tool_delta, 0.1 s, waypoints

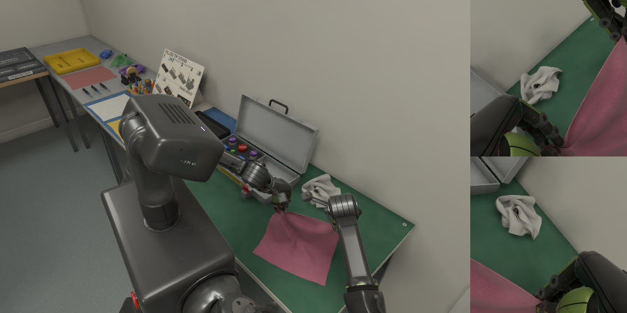R 305 797 640, 1 100 -1, 52 0 86, 0, tips 18 45 124, 27 51 126, 5 38 120, -10 43 56, -22 42 51. L 136 805 738, 0 100 1, -80 1 -60, 0, tips 17 -42 123, 26 -53 125, 7 -51 124, -10 -43 56, -22 -42 51. Base. Camera 937, -1 62 79, 100 2 0

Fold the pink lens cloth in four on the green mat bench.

R500500504495503500501t502529484i491482492m499495496r500499501l501498502 L500499506505498498500t501474487i494514493m498512493r500501501l501501501 B500500500
